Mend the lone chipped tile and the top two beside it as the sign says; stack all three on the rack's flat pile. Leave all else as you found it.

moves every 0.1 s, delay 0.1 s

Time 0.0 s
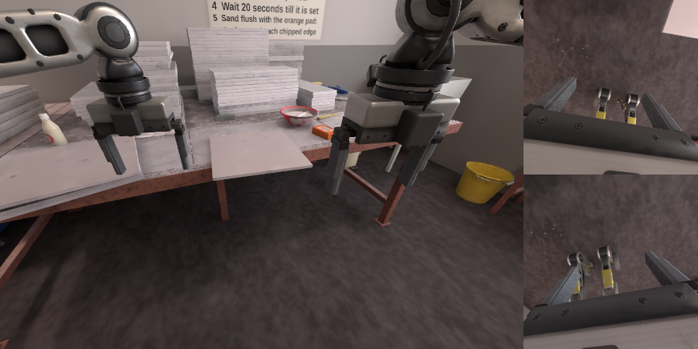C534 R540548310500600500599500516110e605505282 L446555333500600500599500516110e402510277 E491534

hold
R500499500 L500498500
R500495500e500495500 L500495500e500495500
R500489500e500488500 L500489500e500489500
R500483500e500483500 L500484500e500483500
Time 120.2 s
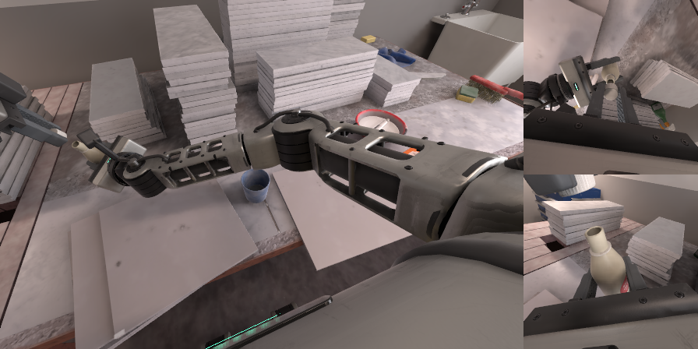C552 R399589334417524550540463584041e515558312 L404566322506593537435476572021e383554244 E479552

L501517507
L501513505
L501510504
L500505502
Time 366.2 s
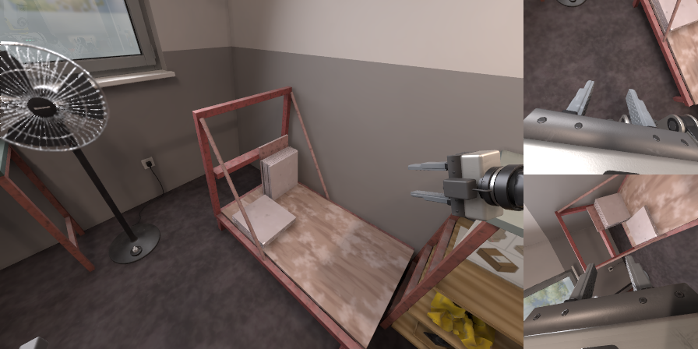C538 R584572338474555580517584448050e598591245 L419639270493587549599500514055e449600180 E482537

B426500499
B425499499
R500500500 B424500499
B424500499
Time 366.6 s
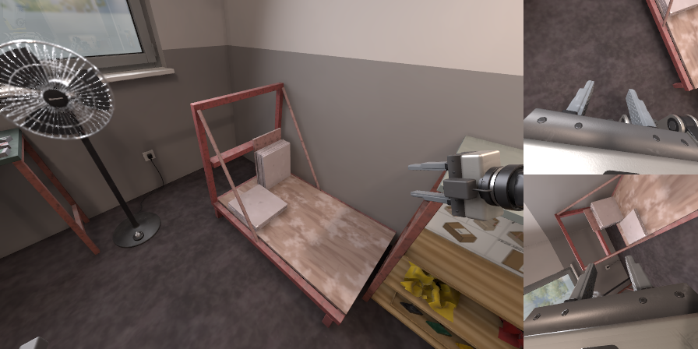C538 R584572338474555580517584448050e598591245 L419639270493587549599500514055e449600180 E482537

B423500499
B423500498
B423500498
B424500499
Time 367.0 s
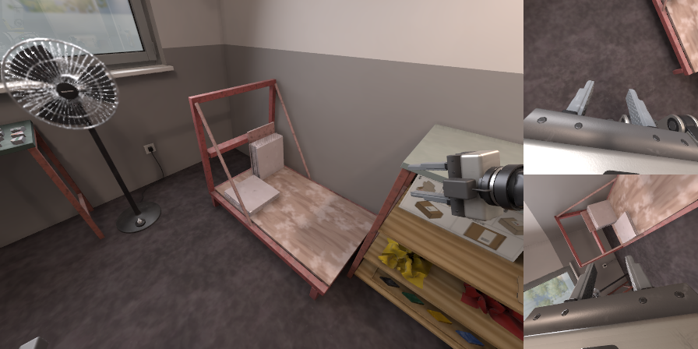C538 R584572338474555580517584448050e598591245 L419639270493587550599500514055e449600180 E482537

B424500499
B425500499
B426500499
B427501499
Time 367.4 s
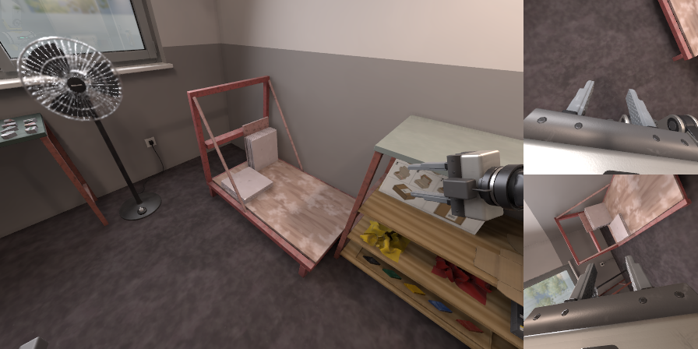C538 R584572338474555580517584448050e598591245 L419639270493587550599500514055e449600180 E482537

B427501499
B429500499
B431500499
B433500498
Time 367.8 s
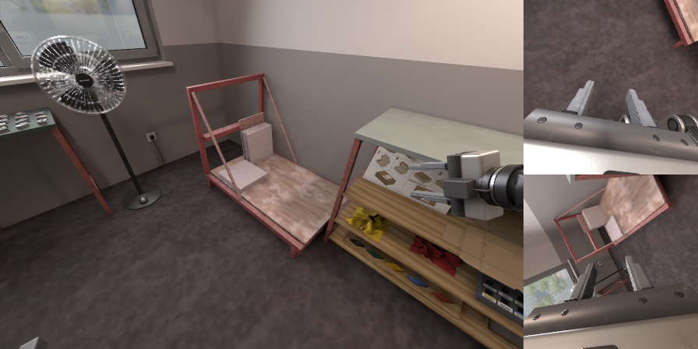C538 R584572338474555580517584448050e598592245 L419639270493587550599500514055e449600180 E482537

B434500499
B437500499
B439500499
B441500499
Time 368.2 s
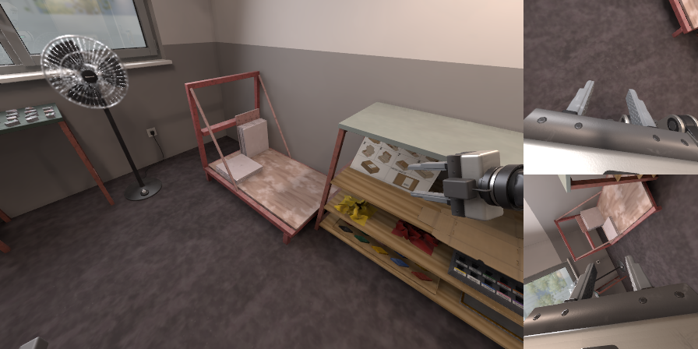C538 R584572338474555580517584448050e598591245 L419639270493587550599500514055e449600180 E482537

B444500499
B447500499
B450500499
B453500499
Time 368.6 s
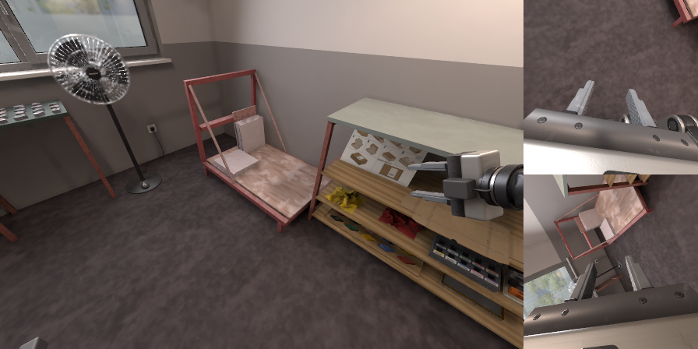C538 R584572338474555580517584448050e599591244 L419639270493587549599500514055e449600179 E482537

B456500499
B459500500
B462500500
B465500499
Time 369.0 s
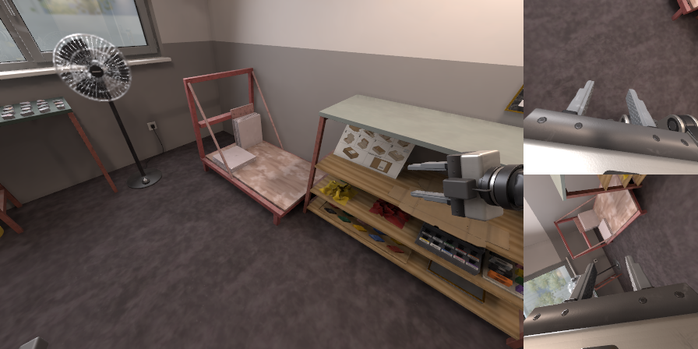C538 R584572338474555580517584448050e599591243 L419639270493587550599500514055e449600179 E482537

B469500499
B473500500
B477500500
B481500499
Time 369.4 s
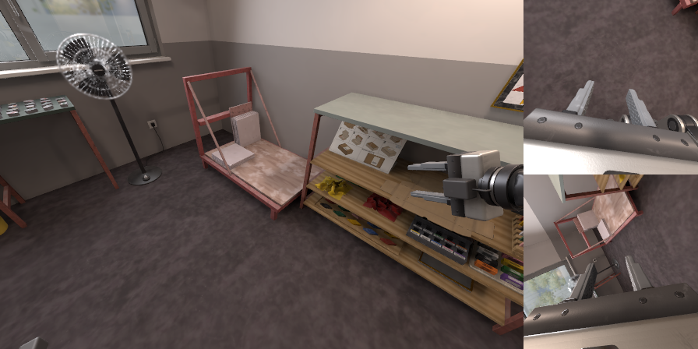C538 R584572338474555580517584448050e599591243 L419639270493587549599500514055e450600178 E482537

B484500499
B488500500
B492500500
B496500500
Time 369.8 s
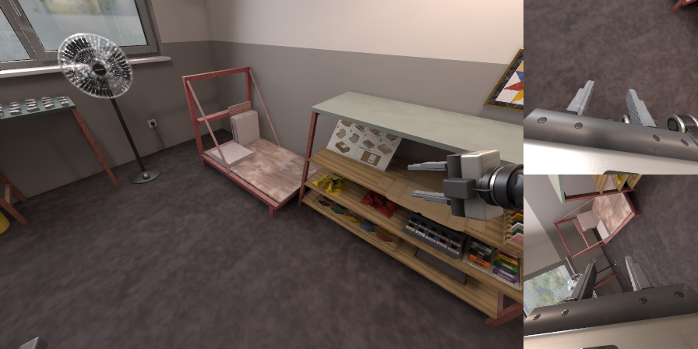C538 R584572338474555580517584448050e599592242 L419639270493587550599500514055e450600177 E482537

B497500501
B495500504
B489500507
B483500511
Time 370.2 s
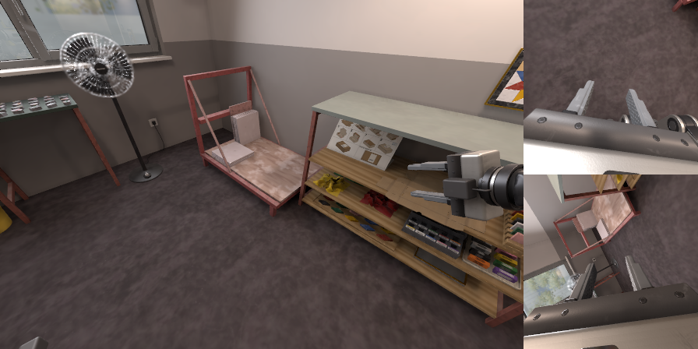C538 R584572338474555579517584448050e600591241 L419639270493587549599500514055e450600177 E482537

B477500516
B471499520
R500500500 B466499523
B461499527
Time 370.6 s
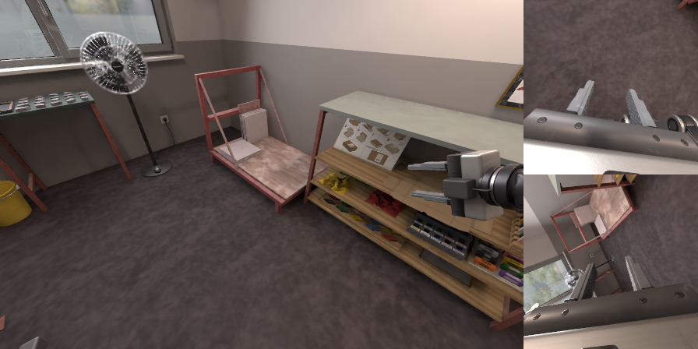C538 R584572338474555579517584448050e599591242 L419639270493587549599500514055e449600179 E482537

B456499530
B451499533
L500499499 B447498536
R499500500 B443498539
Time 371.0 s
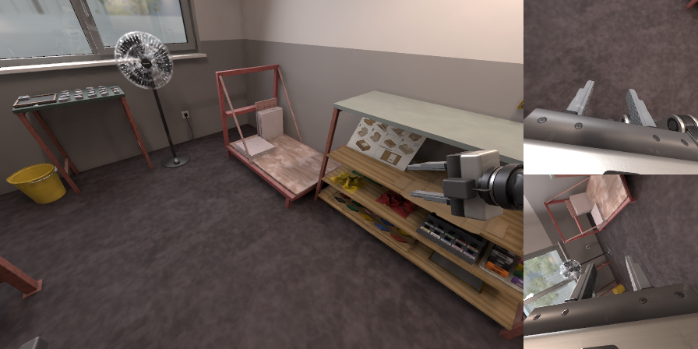C538 R584572338474555579517584448050e599591243 L419639270493587549599500514055e449600180 E482537

B440498542
B437498544
B434497546
L500500500 B431497547
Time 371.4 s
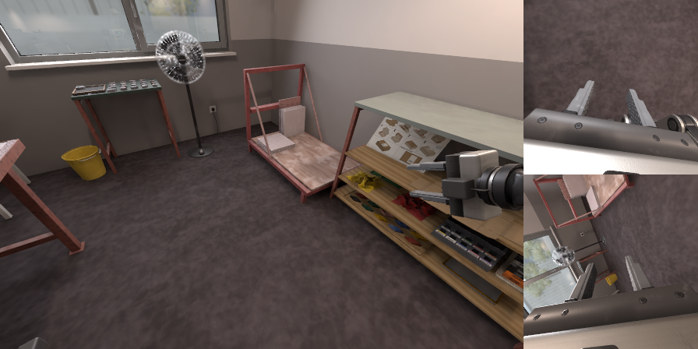C538 R584572338474555579517584448050e599591243 L419639270493587549599500514055e448600181 E482537

B429496548
B427496550
B426497551
B426497551
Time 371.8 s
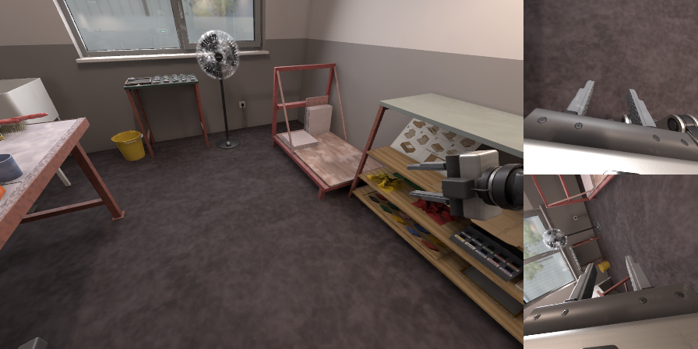C538 R584572338474555580517584448050e599591243 L419639270493587549599500514055e448600181 E482537

B426497551
B426496551
B426496551
B428496550
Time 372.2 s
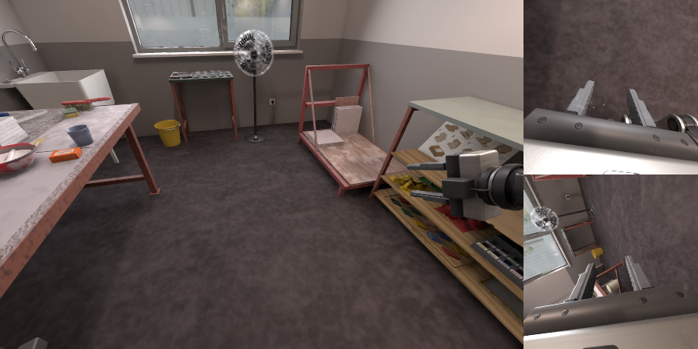C538 R584572338474555580517584448050e599591243 L419639270493587550599500514055e448600181 E482537

B430497548
B432497547
B434498545
B437498543
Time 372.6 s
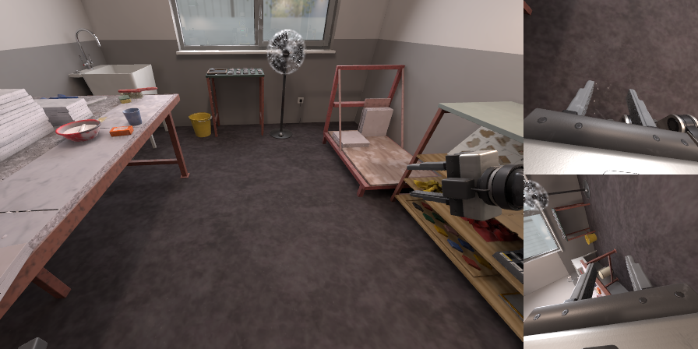C538 R584572338474555580517584448050e599591243 L419639270493587550599500514055e448600181 E482537

B440498541
B444498539
B448498536
B453498533
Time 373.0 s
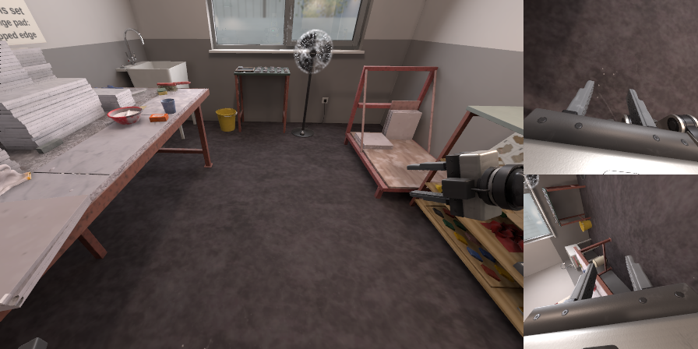C538 R584572338474555580517584448050e599592243 L419639270493587550599500514055e448600180 E482537

B457499529
B462499526
R500500500 B468499522
R501500500 B473499519
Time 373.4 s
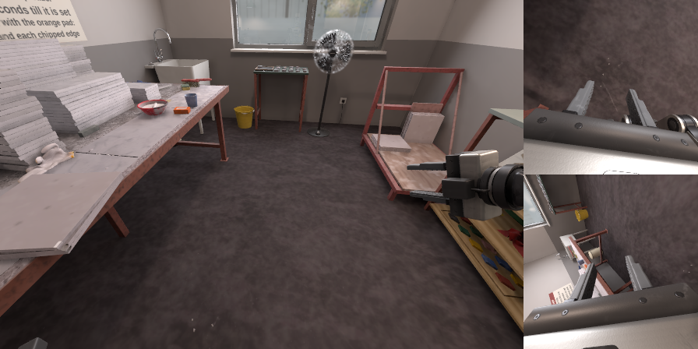C538 R584572338474555580517584448050e599592242 L419639270493587550599500514055e449600179 E482537

L501500501 B478500515
B484500511
L500500501 B490500507
hold
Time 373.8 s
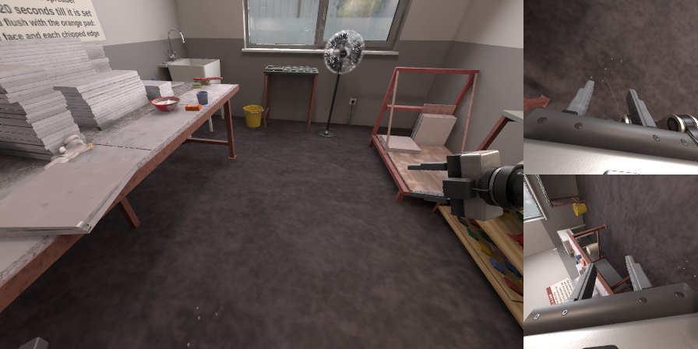C538 R584572338474555580517584448050e599592242 L419639270493587550599500514055e450600177 E482537

B502500505
B507500513
B511501523
B516501533
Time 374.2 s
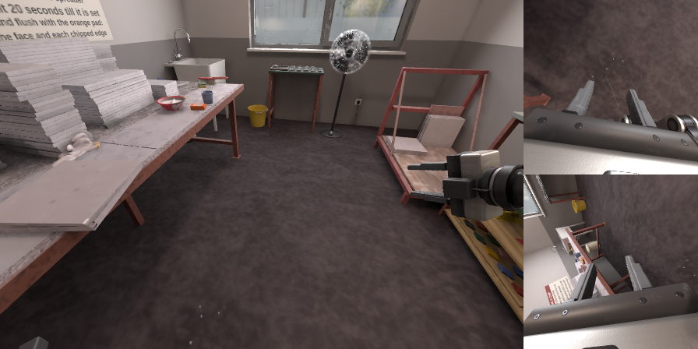C538 R584572338474555580517584448050e600591240 L419639270493587549599500514055e450600176 E482537

L499501499 B520501543
R499500501 B524501552
R499500501 B528501560
B531502566
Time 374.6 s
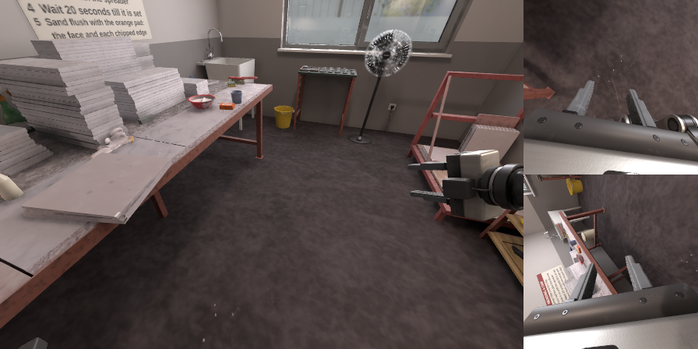C538 R584572338474555580517584448050e600591238 L419639270493587550599500514055e449600176 E482537

B534502571
B536503575
R499500500 B537503579
B538503581
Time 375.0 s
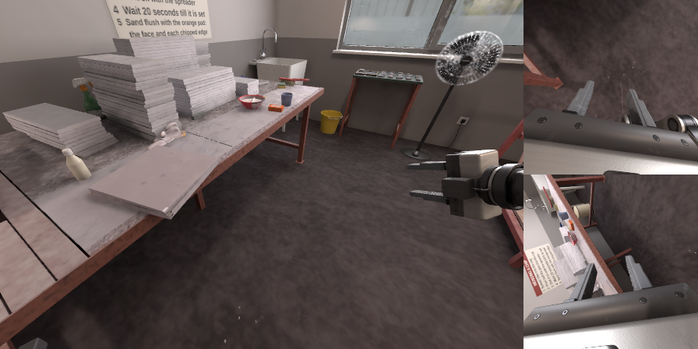C538 R584572338474555579517584448050e601591237 L419639270493587549599500514055e449600176 E482537

B538503581
B538503580
B537503578
B535502574
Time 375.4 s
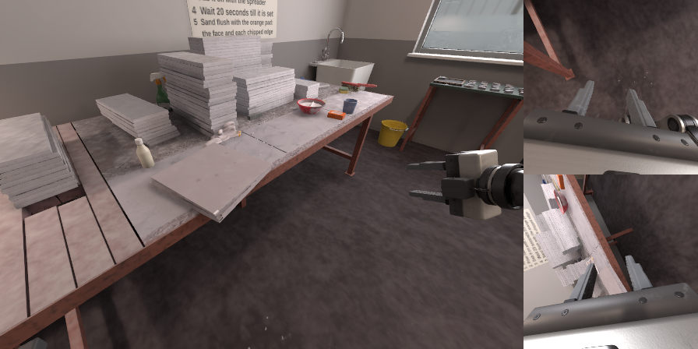C538 R583572338474555579517584448050e601591237 L419639270493587549599500514055e449600176 E482537

B532502569
B529502563
B526501556
B523501548
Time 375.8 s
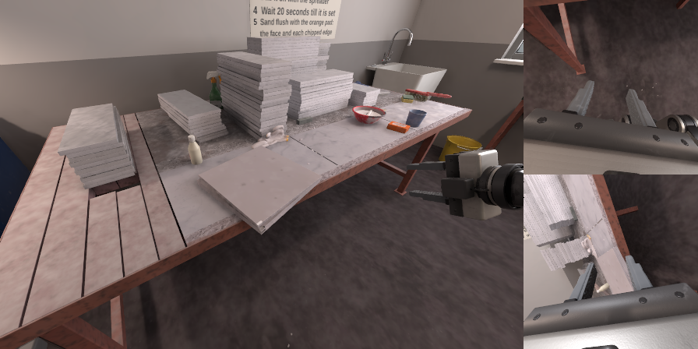C538 R583572338474555579517584448050e601591238 L419639270493587549599500514055e449600176 E482537

R501500499 B519501540
B514500530
R501499499 B509500520
R502500499 L501499500 B505500509
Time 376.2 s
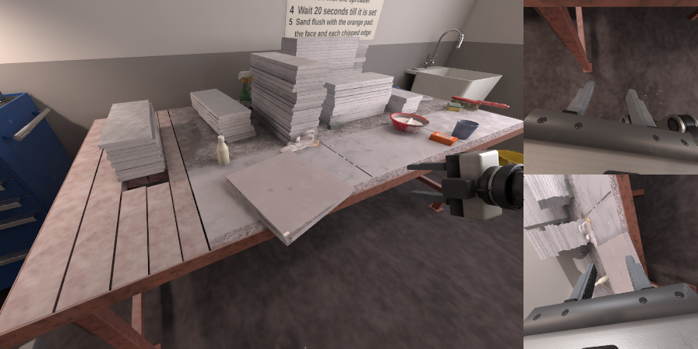C538 R584572338474555579517584448050e600591240 L419639270493587549599500514055e450600176 E482537

R501500499
L500500501
hold
L500500500
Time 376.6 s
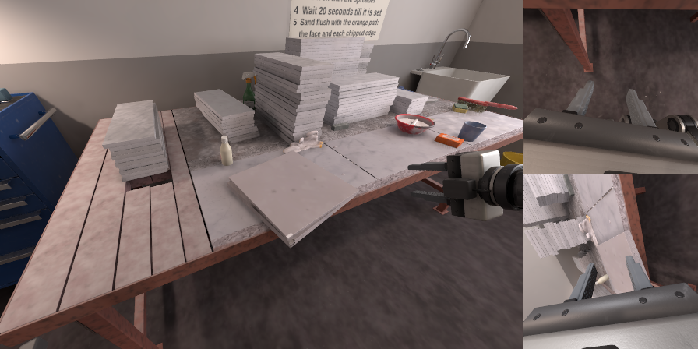C538 R584572338474555580517584448050e599592241 L419639270493587549599500514055e450600176 E482537

hold
hold
R480504517500498500500
R460509535501496500500
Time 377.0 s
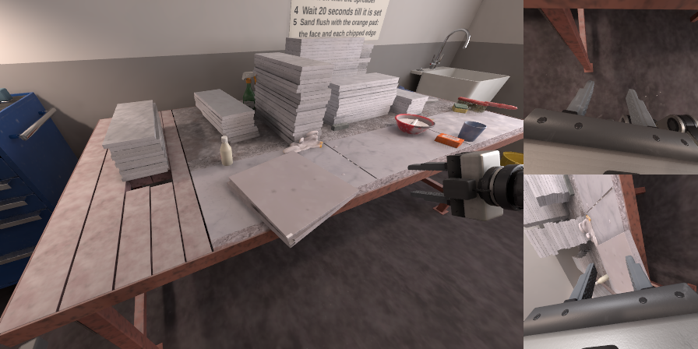C538 R583573338474555579517584448050e599592241 L419639270493587549599500514055e450600177 E482537

R451511543501495500500
R451511542501495501500
R451510541501495501500
R451510541501495501500
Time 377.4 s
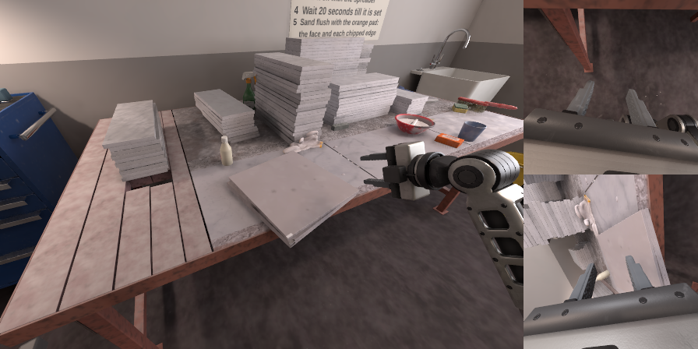C538 R563577356468554578520584450050e601590256 L419639270493587549599500514055e450600176 E482537

R452510542501494500500
R452510542501494500500
R451510542501495501500
R450510541502495501500
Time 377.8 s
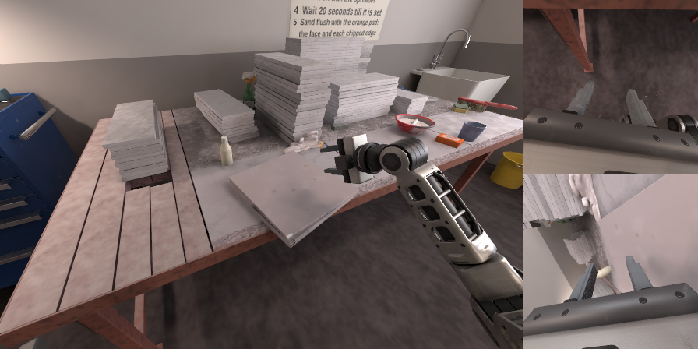C538 R542582374461553576524585453050e594589275 L419639270493587549599500514055e450600176 E482537

R451510541502495500500
R451511542501495500500
R451511542501494501500
R451510541501494501500
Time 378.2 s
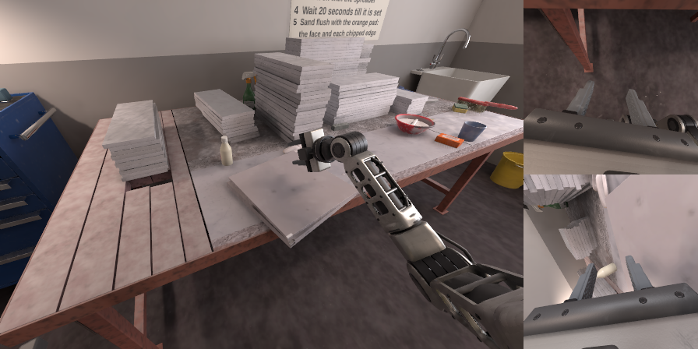C538 R521586392456552573527586456050e577589292 L419639270493587549599500514055e450600176 E482537

R451510540501495501500
R453512539501496500500
R463518534501497500500
R475523526
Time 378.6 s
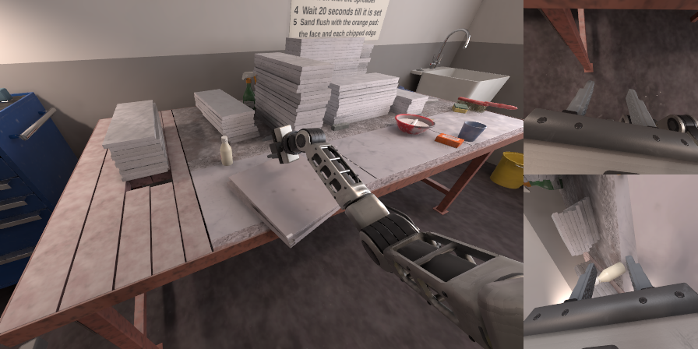C538 R502591409450550570529586459050e559583305 L419639270493587549599500514055e450600176 E482537

R487524515
R495520505
R504512494
R510505486
